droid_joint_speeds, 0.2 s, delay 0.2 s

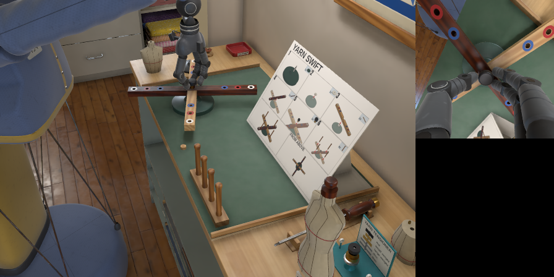R joints 113 7 -105 114 -70 16 142, 582 139 109, -1 -1 -100, 58 81 -1, 28, tips 0 -26 177, 15 24 178, -15 25 178. Torso joints 584. Camera 760 -1192 862, -8 80 -60, 100 8 -2

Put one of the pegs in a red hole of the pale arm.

[0.05, 0.02, 0.05, 0.01, -0.03, 0.06, 0.01, 0.77, 0.000, -0.012, 0.000, 0.000, 0.013, 0.005, 0.000, 0.013, 0.000, 0.001]
